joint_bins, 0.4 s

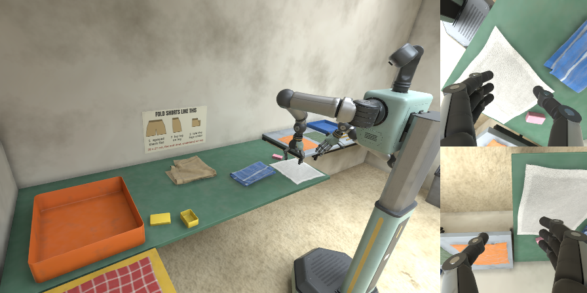R joints -11 11 -18 132 -1 -97 -71, 431 -154 155, 38 2 -93, -6 100 0, 89, tips 0 -54 145, 23 53 147, 0 53 147, -23 53 147. L joints 93 27 -120 107 -59 -7 26, 468 112 127, 3 -5 -100, 78 62 0, 69, tips 0 44 145, 23 -43 147, 0 -43 147, -23 -43 147. Torso joints 856. Base. Camera -435 1313 830, 76 -51 -42, -53 -85 7

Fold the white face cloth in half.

128 128 128 128 128 128 128 182 128 128 128 128 128 128 128 128 128 128 128 128 129 125 120 119 134 136 92 132 128 128 128 128 130 128 128 128 128 128 130 128 128 128 128 128
